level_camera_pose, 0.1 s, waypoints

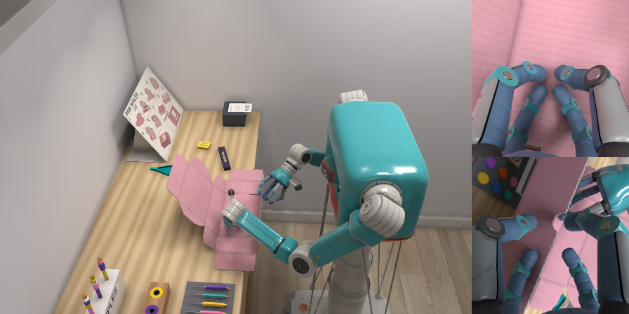R 54 1266 1269, -66 57 -49, -75 -58 32, 40, tips 0 -26 124, 26 0 123, 0 27 124, -29 0 124. L -79 1327 1213, -8 81 58, 66 -40 64, 15, tips 0 15 123, 15 0 123, 0 -14 122, -13 0 122. Base. Camera 2196, -3 64 77, 100 5 0
R513817567434557451425442532040t500500500i500500500m500500500r500500500 L480832553492581558566460564015t500500500i500500500m500500500r500500500 B500500500

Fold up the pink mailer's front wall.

R519818567433554449427440534040r497500501 L481835553493582557565460565040t500500499i501500500m500474507r469500507
